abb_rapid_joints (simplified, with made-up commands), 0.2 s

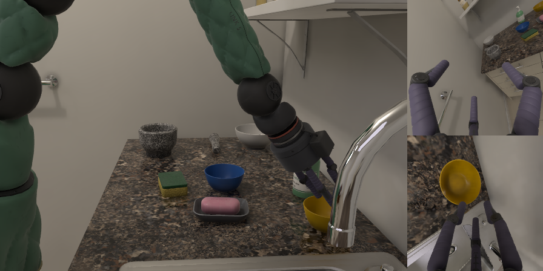R joints 94 7 17 108 -35 -11 109, 17 -764 107, 6 -60 -80, 23 -77 60, 40. L joints 15 7 26 105 73 69 28, 497 78 330, 26 -96 -14, -95 -23 -20, 102. Torso joints 315. Camera -611 -480 410, 96 -6 -28, -7 -100 0
T_ROB_R: MoveAbsJ [93.9,6.7,17.2,108.4,-34.9,-11.4,109.2], v10, fine, tool0;
T_ROB_R: g_MoveTo 40.1;
T_ROB_L: MoveAbsJ [14.9,6.7,26.4,105.0,72.8,68.8,28.2], v10, fine, tool0;
T_ROB_L: g_MoveTo 102.0;
Set_torso [315.4];

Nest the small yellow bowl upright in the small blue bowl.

T_ROB_R: MoveAbsJ [93.5,7.5,18.7,106.6,-32.2,-11.7,106.7], v40, fine, tool0;
